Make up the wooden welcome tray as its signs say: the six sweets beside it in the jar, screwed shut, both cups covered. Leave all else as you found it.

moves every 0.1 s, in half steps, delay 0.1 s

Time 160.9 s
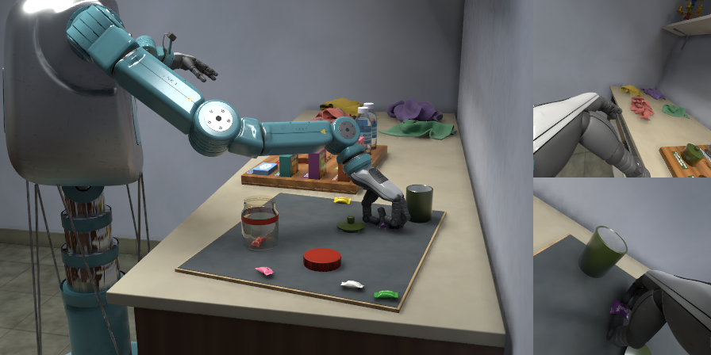C516 R561617561500600500576500435012t517527607i518564608m506544574e472559555 L450557758580557483479500402096t515512623i521394624m504394625e339558732

Rt500504500i500495500
Rt500500499i500499499
Rt500502498i501498498m500500497
R500502500t500503498i501497498
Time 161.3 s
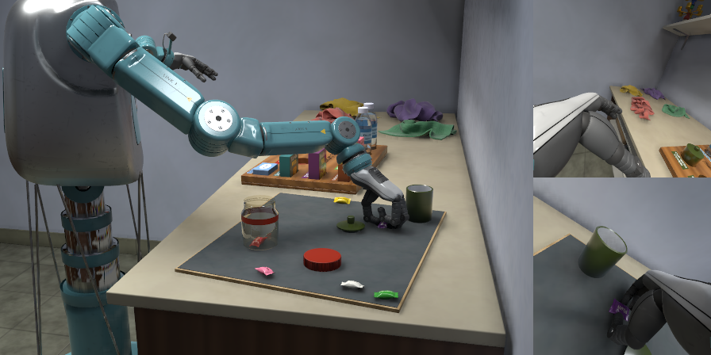C516 R561617561500600500576500435009t518529607i518561608m506544574e472559555 L450557758580557483479500402096t515512623i521394624m504394625e339558732

R500500500t500505499i500496499m500500497
R500492500m500500497
R500482500i501495498m500500497
R500474500m500500497
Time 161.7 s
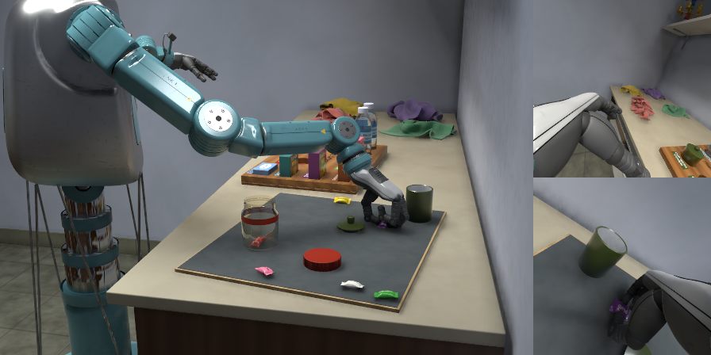C516 R561616561500600500576500435008t518530607i518561608m506544571e472559555 L450557758580557483479500402096t515512623i521394624m504394625e339558732

R500474500t500503498m500500497
R500482500t500504498i500496499m500500497
Rm500500497
Rt500500501i500500502m500499508
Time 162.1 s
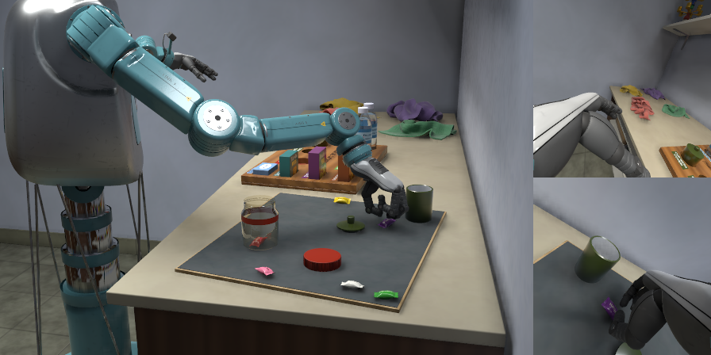C516 R561612561500600500576500435002t518533605i519556606m506544566e472558554 L450557758580557483479500402096t515512623i521394624m504394625e339558732

Rt500503502i500497502
hold
Rt500504501i501495500
R498498500t500504500
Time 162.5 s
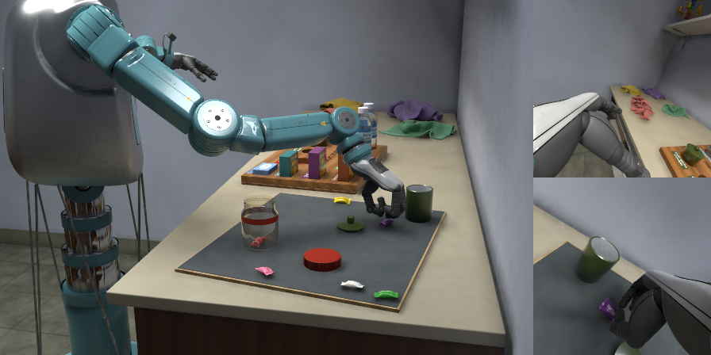C516 R561612561500600500576500435000t518536607i519554608m506543574e472558554 L450557758580557483479500402096t515512623i521394624m504394625e339558732

R498496498t500504500i500498500
Rt500504500
Rt500501499i500498499
Rt500502498i500497498m500500498
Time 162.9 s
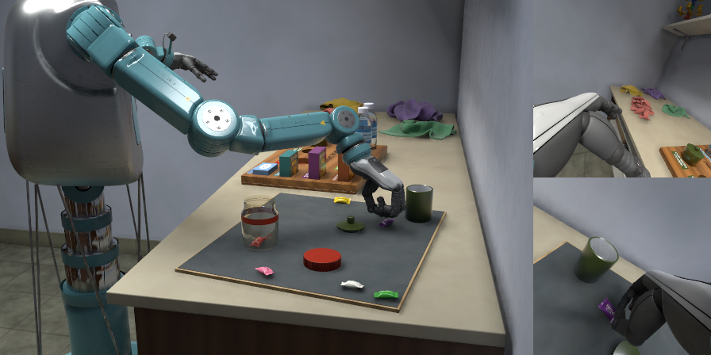C516 R560611561500600500576500435000t518540607i519552608m506543574e471558553 L450557758580557483479500402096t515512623i521394624m504394625e339558732

R497494496t500500498i500499498
R492484491t500494500i499508500m500500499
R487476486t499487500i498518500m500500501
R487472484t499484500i498519500
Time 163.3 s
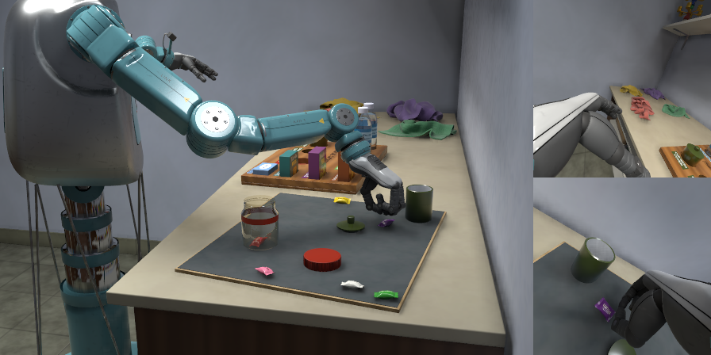C516 R559609560500600500576500435000t517536606i519556608m507543573e471559552 L450557758580557483479500402096t515512623i521394624m504394625e339558732

R490480488t499489501
R495490493t500493501
Rt500497500
hold
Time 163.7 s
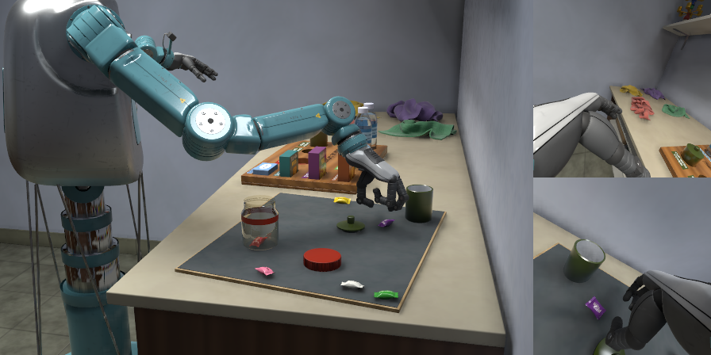C516 R557605557500600500576500435020t517522607i517572607m507543574e469559548 L450557758580557483479500402096t515512623i521394624m504394625e339558732

hold
R503502506
R506504509500498500500
R508506511
R508504511500498500500
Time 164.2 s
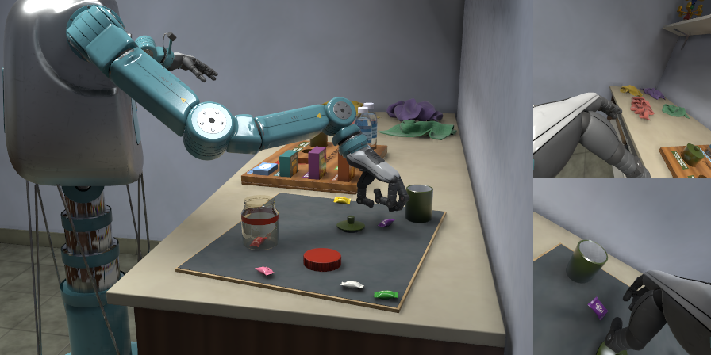C516 R558606559500600500577500436021t517521607i517572607m507543574e470559549 L450557758580557483479500402096t515512623i521394624m504394625e339558732

hold
R500502502
hold
hold
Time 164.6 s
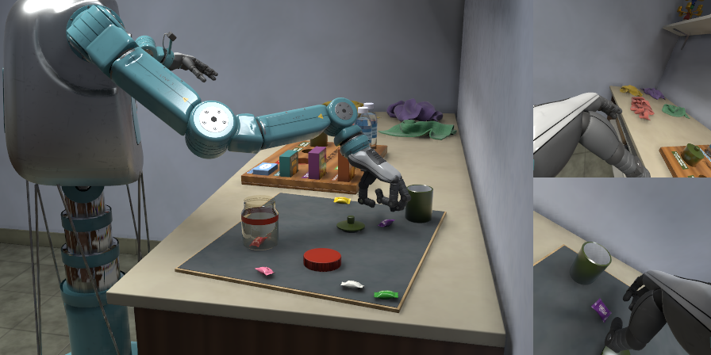C516 R559607560500600500577500436021t517521607i517572607m507543574e470558550 L450557758580557483479500402096t515512623i521394624m504394625e339558732

R505512507
R510526512
R513538516
R513542514
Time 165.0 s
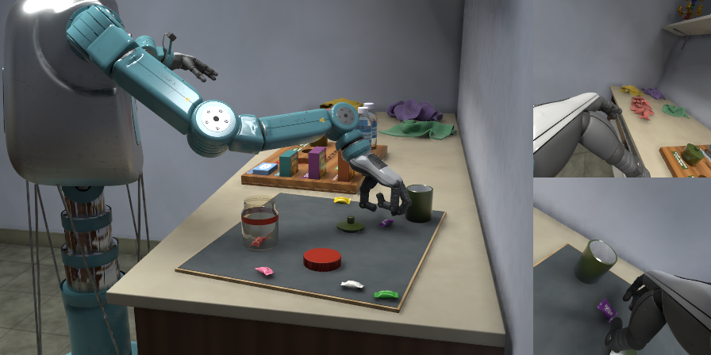C516 R560610561500600500577500436021t517521607i517572607m507543574e471558552 L450557758580557483479500402096t515512623i521394624m504394625e339558732

R508536509
R503524504
R500512500
hold
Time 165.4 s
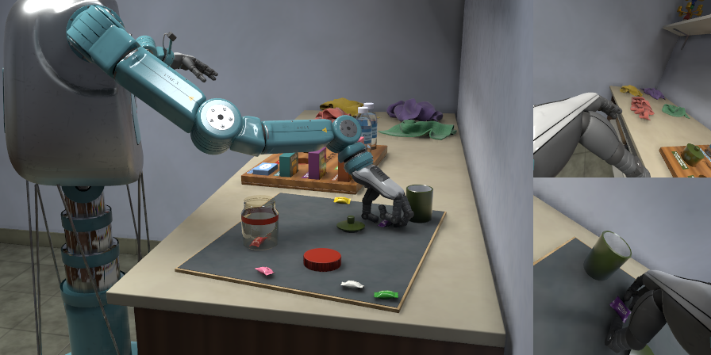C516 R562617563500600500577500436021t517521607i517572607m507543574e473558557 L450557758580557483479500402096t515512623i521394624m504394625e339558732

hold
Rt500503500i500498500
Rt500505500i500495500
hold
Rt501503500i501495500
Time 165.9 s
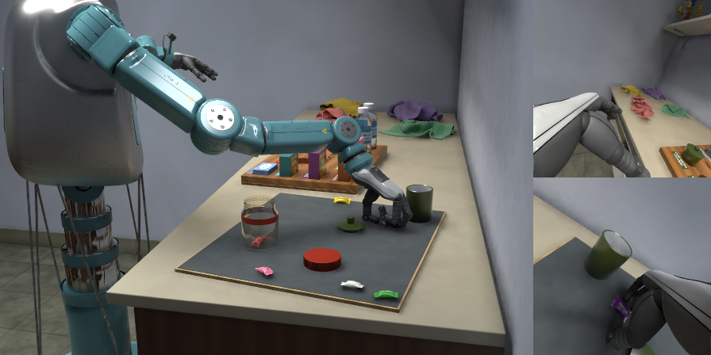C516 R561617563500600500577500436016t517525607i517569607m507543574e472558557 L450557758580557483479500402096t515512623i521394624m504394625e339558732

Ri501495501
Rt500502500
Rt500502500i500495500
Rt500503500i500494500
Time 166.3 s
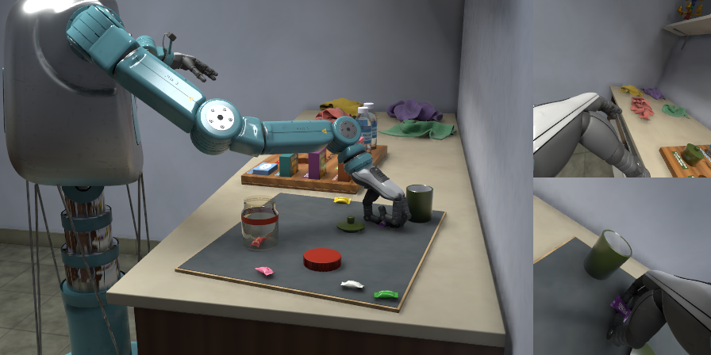C516 R561617563500600500577500436011t517528607i518563608m507543574e472558557 L450557758580557483479500402096t515512623i521394624m504394625e339558732

Rt500504500i500494500
Rt500501500i500497500
Rt500501498i500499498
Rt501503497i501497497m500500497
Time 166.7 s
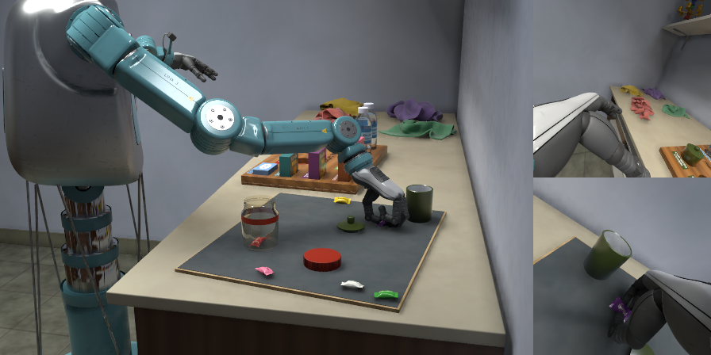C516 R562617563500600500577500436007t517529607i518559609m507543574e472558557 L450557758580557483479500402096t515512623i521394624m504394625e339558732

hold
R500492500t501504499i501496499m500500497
R500482500t500503499m500500497
R500474500m500500497
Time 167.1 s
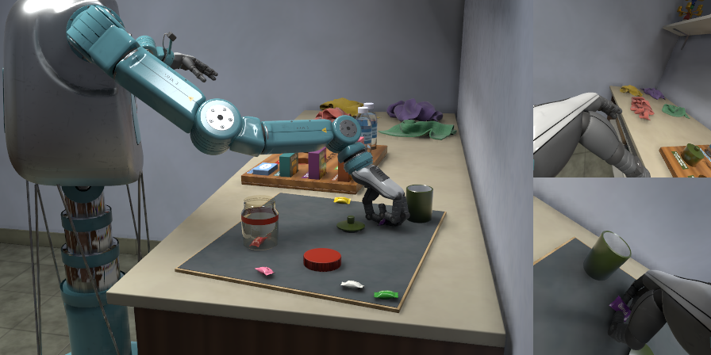C516 R562616563500600500577500436004t518531606i519558607m507543570e472558557 L450557758580557483479500402096t515512623i521394624m504394625e339558732

R500474500m500500497
R500482500
Rm500500497
hold
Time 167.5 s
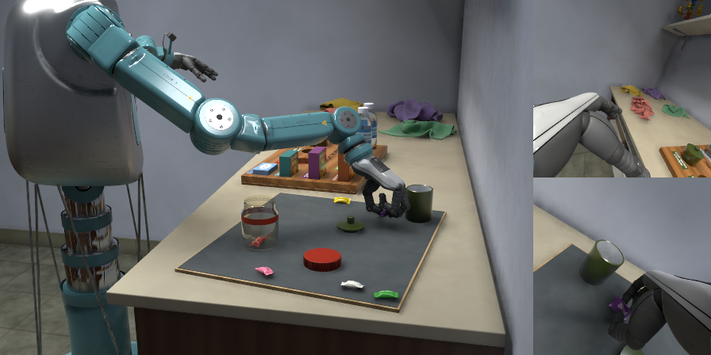C516 R562612563500600500577500436004t518532607i519559608m507543567e472558556 L450557758580557483479500402096t515512623i521394624m504394625e339558732

hold
R491490497500496500500m500501498
R479478494500492500500
R458470483500484500500
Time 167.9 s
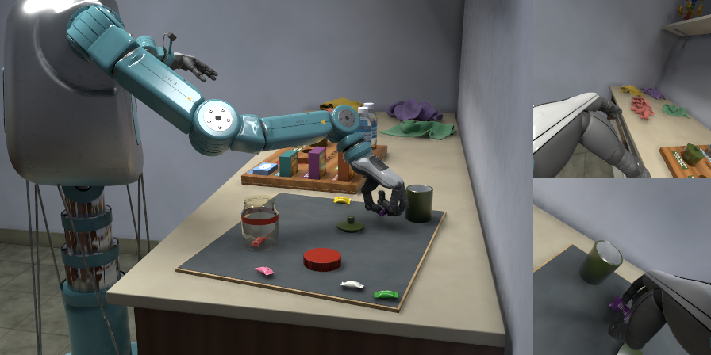C516 R560610563500600500578500438004t518532607i519559607m507544564e472558554 L450557758580557483479500402096t515512623i521394624m504394625e339558732

R441468478500478500500
R428468474500474500500e442508405
R422468473500470502500
R422470473500466502500
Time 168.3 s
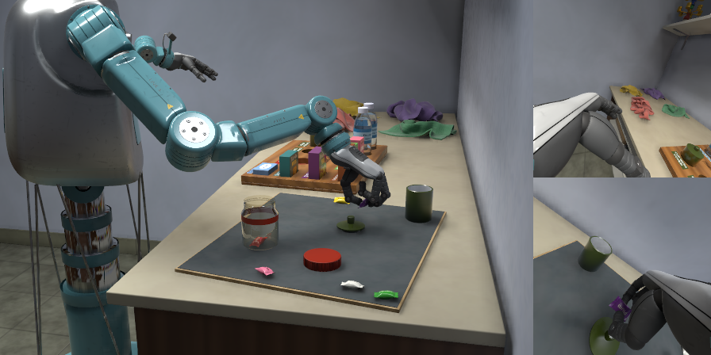C516 R548603558501600500587499451005t518532607i519559607m507544563e462562539 L450557758580557483479500402096t515512623i521394624m504394625e339558732

R424472473500466502500
R426472475500466502500
R428472474502466502500
R430472474502466502500
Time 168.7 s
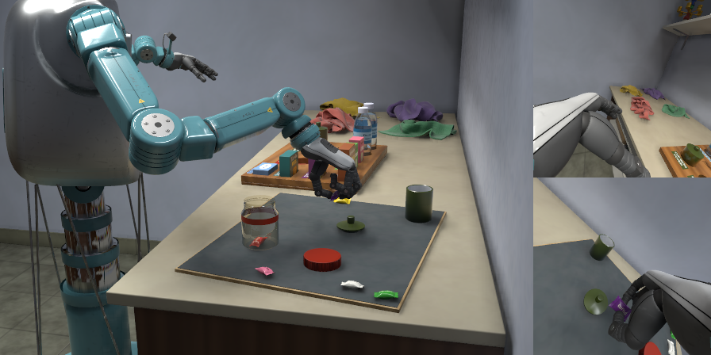C516 R532597553501600500597499474005t518532607i519559607m507544563e449557520 L450557758580557483479500402096t515512623i521394624m504394625e339558732

R428472474500466502500
R427472477500466502500e434434439
R427472479500466502500e423460457
R426472475500466500500e412486473
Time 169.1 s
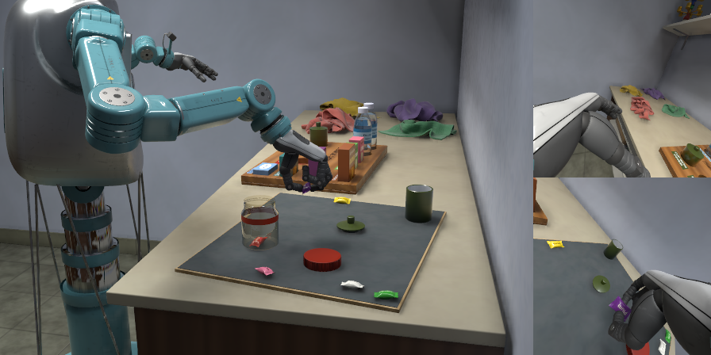C516 R516591548500600500600500499005t518532607i519559607m507544563e436543504 L450557758580557483479500402096t515512623i521394624m504394625e339558732

R424474473500468500500
R424482471500472502500
R428492472500476502500
R449508479500484500500
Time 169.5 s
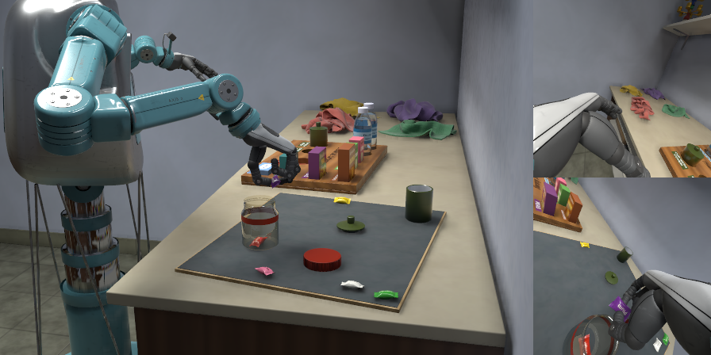C516 R501586542500600500598500522005t518532607i519559607m507544563e416543501 L450557758580557483479500402096t515512623i521394624m504394625e339558732

R472518489500490500500
R489516496
R498508498498498502500
hold
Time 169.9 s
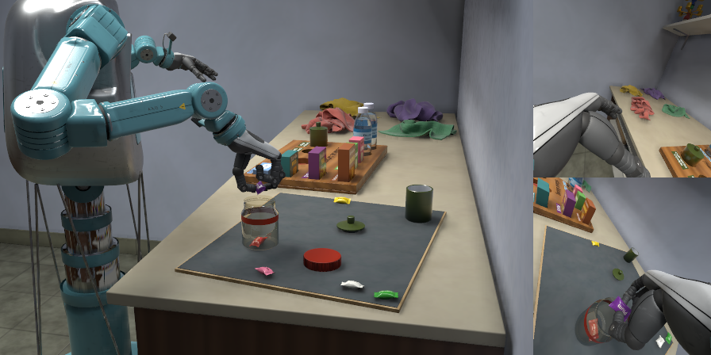C516 R495589540500600500596500528005t518532607i519559607m507544563e406544502 L450557758580557483479500402096t515512623i521394624m504394625e339558732

hold
R500506500
R500512500
R502516500
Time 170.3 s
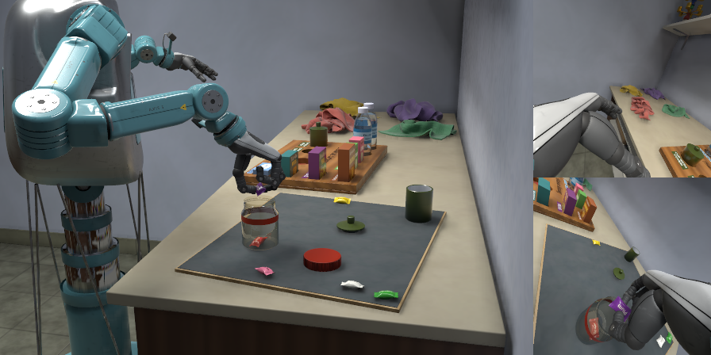C516 R495590540500600500596500528005t518532607i519559607m507544563e407544502 L450557758580557483479500402096t515512623i521394624m504394625e339558732

R500516500i500497499m500501499
R500510500t500501500i500499500m500500499
Rt500499500i500501500m500499500
Rt500498500i500501500m500499501
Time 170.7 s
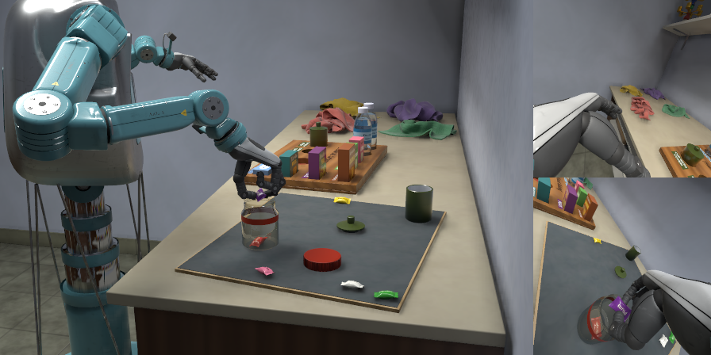C516 R495593540500600500596500528005t518532607i518559608m507545563e407545502 L450557758580557483479500402096t515512623i521394624m504394625e339558732

Rt500497500i500502499
Rt500497500i500502499
Rt499495501i499507500m500500502
Rt499493500i499510500m500500506
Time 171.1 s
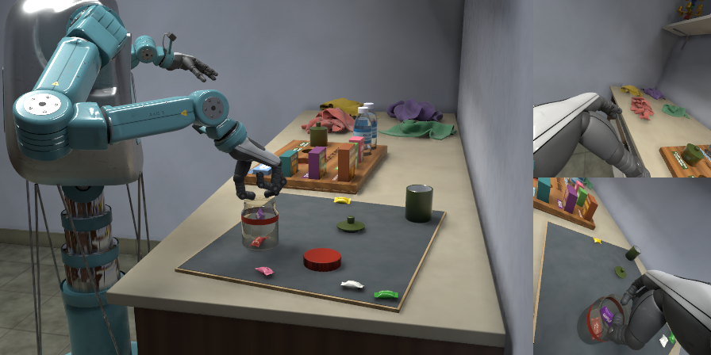C516 R495593540500600500596500528010t518528607i518562607m507544564e407545502 L450557758580557483479500402096t515512623i521394624m504394625e339558732

Rt499495500m500500506
Rt499498499i499504500m500500506
R500498500m500500505
R503488504
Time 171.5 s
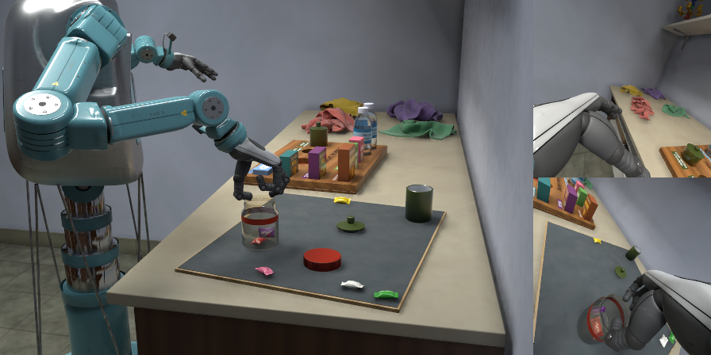C516 R495592540500600500596500528020t517522607i517571607m507544571e407545502 L450557758580557483479500402096t515512623i521394624m504394625e339558732

R508480511t500499499i500502500
R523482528t500499500
R541490548
R556504565500496500500
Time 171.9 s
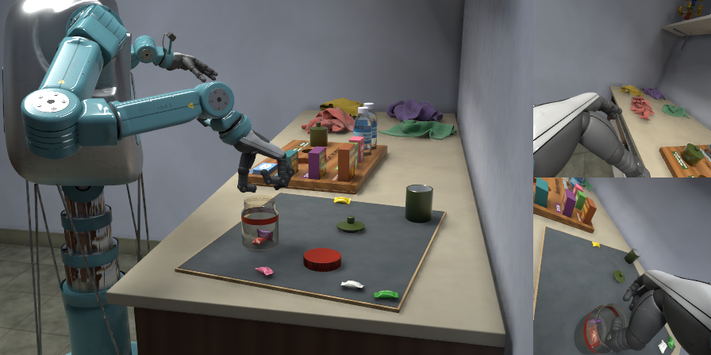C516 R498589544500600500596500528021t517522606i517572607m507544574e411544501 L450556758580557483479500402096t515512623i521394624m504394625e339558732

R562514572502490500500m500500501
R559516569502484498500e602458502
R553514560500480498500e585474511
R550516554500474500500e568512526
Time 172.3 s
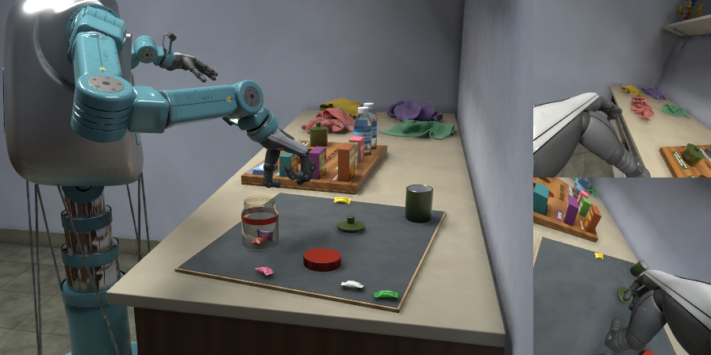C516 R511592558500600500593500536022t517522607i517573607m507544574e432538501 L450557758580557483479500402096t515512623i521394624m504394625e339558732

R551516558502470500500
R552516562502468500500
R552514562502466498500
R549514560502466498500
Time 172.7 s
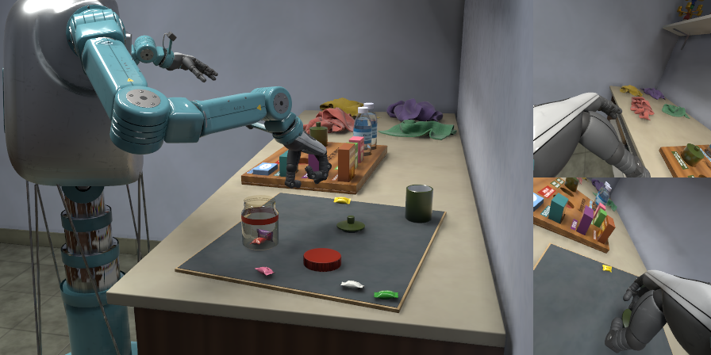C516 R521595570499600500583501555022t517521607i517573607m507544574e445545509 L450557758580557483479500402096t515512623i521394624m504394625e339558732

R549516558500466500500
R549516558500466500500
R549514558500466498500
R551514560500466498500
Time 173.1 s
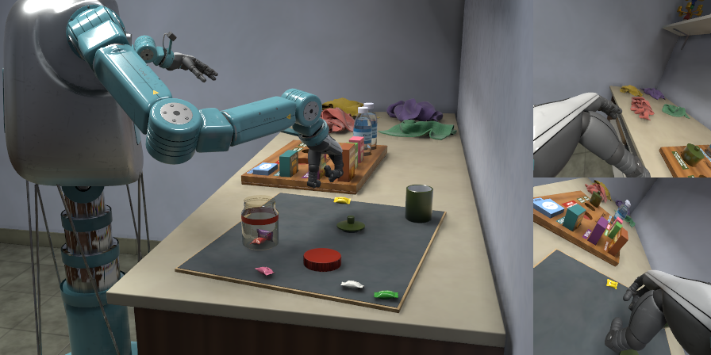C516 R532599583499600500567500574022t516521607i517573607m507544574e457553522 L450557758580557483479500402096t515512623i521394624m504394625e339558732

R553516560500468500500
R551520560500470500500
R549524558500472498500
R539524548500480498500
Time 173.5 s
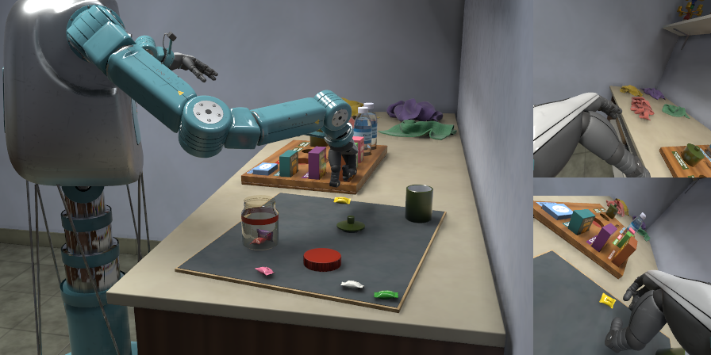C516 R543603596499600500548500588022t516521607i517573607m507544574e469555540 L450557758580557483479500402096t515512623i521394624m504394625e339558732

R526522530500486498500
R513518514
R505508505500498500500
R502502500
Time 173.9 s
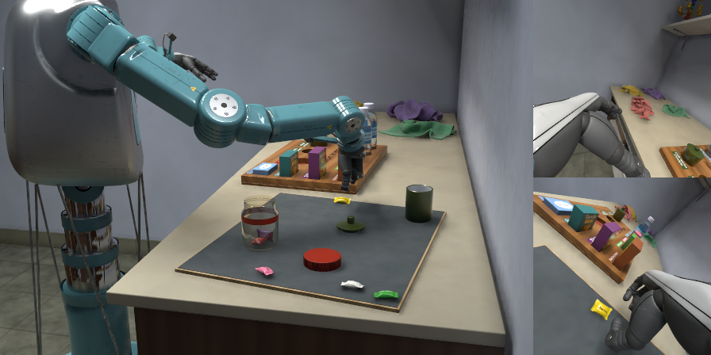C516 R548607602500600500540500592022t516521607i517573607m507544574e475553552 L450557758580557483479500402096t515512623i521394624m504394625e339558732

hold
hold
R494508501500504500500
R489518506500512500500
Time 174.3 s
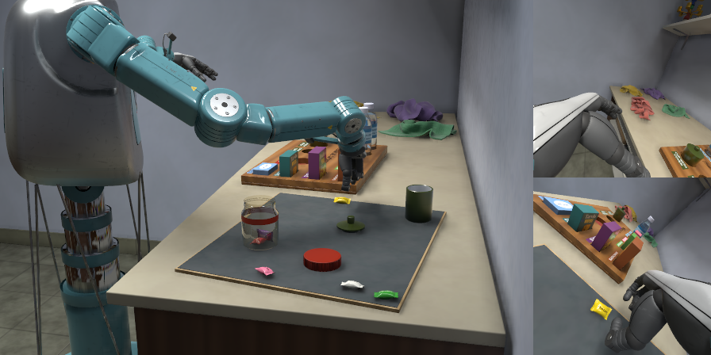C516 R548607602500600500540500592022t516521607i517573607m507544574e475553553 L450557758580557483479500402096t515512623i521394624m504394625e339558732

R483530509500518500500
R481540509500520500500
R485540507500514500500
R494532503
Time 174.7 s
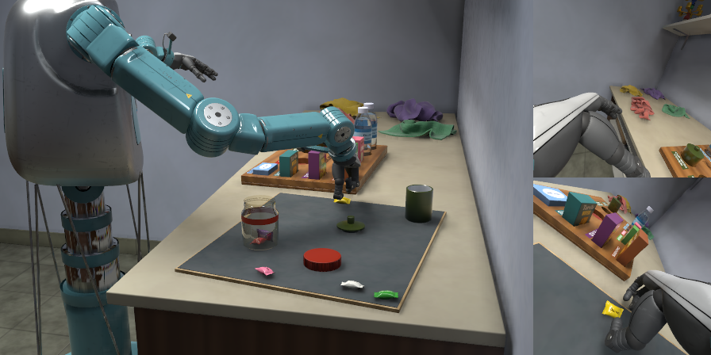C516 R544614603499600500551500586022t516521607i517573607m507544574e471557550 L450557758580557483479500402096t515512623i521394624m504394625e339558732

R500520500500502498500
hold
hold
Rt500501500
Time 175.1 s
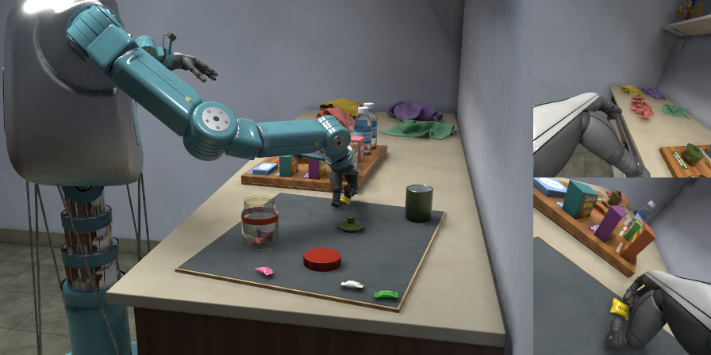C516 R544617603500600500552500585022t516522607i517573607m507544574e470559551 L450557758580557483479500402096t515512623i521394624m504394625e339558732

Rt501505500i500495500
hold
Ri500495501
Ri500495501
Rt500501500i501495500
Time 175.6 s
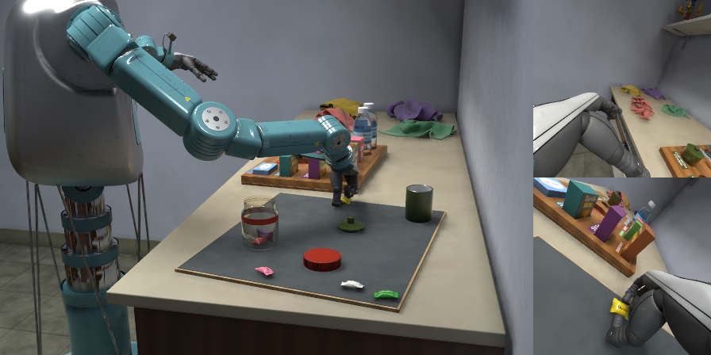C516 R544617603500600500552500585014t517526607i517567608m507544574e470559551 L450557758580557483479500402096t515512623i521394624m504394625e339558732

Rt500502500i501494500
Rt500503500i501494500
Rt500504500i500495500
Rt500504500i500495500
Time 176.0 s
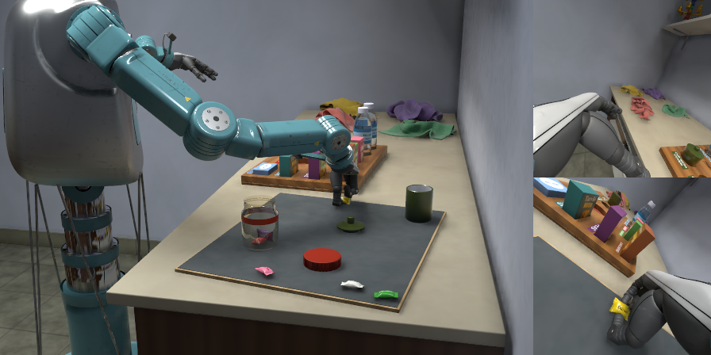C516 R544617603500600500552500585008t517529607i518560608m507544574e470559551 L450557758580557483479500402096t515512623i521394624m504394625e339558732

Rt500500499i500499499
Rt501501498i501497498m500500498
Rt501503497i501496497m500500497
R500492500t500503498m500500497
